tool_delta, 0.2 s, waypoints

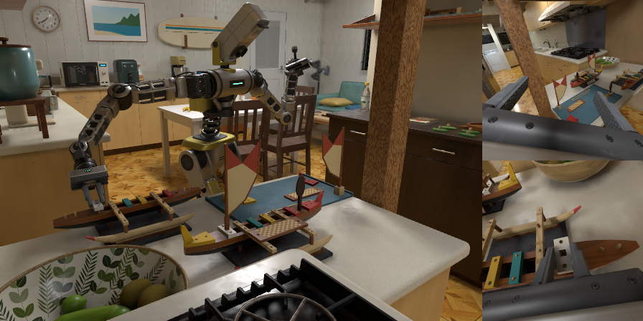R -448 434 987, 45 58 -68, -83 0 -55, 25. L 282 65 1700, 0 7 -100, -92 38 3, 110. Base. Camera 1276, 0 29 96, 100 0 0

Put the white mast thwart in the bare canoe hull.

R492501503499499499475 L500500501 B500500500
